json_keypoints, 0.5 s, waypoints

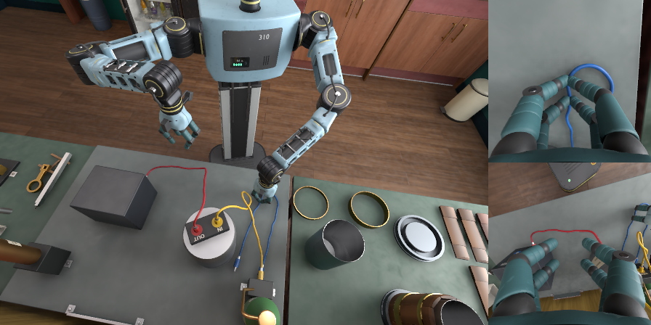R 366 -266 289, 0 0 -100, 53 85 0, 34, tips 18 -25 131, 19 26 131, -19 25 131, -19 -25 131. L 492 -1 21, 0 0 -100, 60 80 0, 0, tips 18 2 130, 19 -7 132, -19 -5 132, -19 6 132. Base. Camera 823 -171 846, -52 13 -85, 17 98 4
{"right": {"points": [366.9, -266.3, 409.3, 352.0, -288.8, 289.3, 380.8, -243.0, 289.3], "thumb": [18.2, -24.8, 131.1], "index": [18.6, 25.5, 130.5], "middle": [-18.6, 25.4, 130.7], "ring": [-18.6, -25.2, 130.8]}, "left": {"points": [491.9, -0.9, 141.1, 498.2, 7.1, 21.1, 486.3, -9.0, 21.1], "thumb": [18.0, 2.2, 130.2], "index": [18.6, -6.9, 132.0], "middle": [-18.6, -5.4, 132.0], "ring": [-18.6, 5.5, 132.0]}, "base": [0.0, 0.0, 0.000]}

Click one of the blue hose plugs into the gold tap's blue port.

{"right": {"points": [366.0, -265.6, 409.7, 351.1, -288.3, 289.7, 379.9, -242.5, 289.6], "index": [18.6, 25.6, 130.5], "middle": [-18.6, 26.1, 130.9], "ring": [-18.6, -25.8, 131.0]}, "left": {"points": [319.1, 96.6, 143.7, 324.6, 105.1, 23.8, 314.3, 87.9, 23.7], "thumb": [18.3, -23.0, 112.4], "index": [18.6, 32.9, 100.6], "middle": [-18.6, 33.1, 100.7], "ring": [-18.6, -33.6, 100.0]}, "base": [0.0, 0.1, 0.000]}
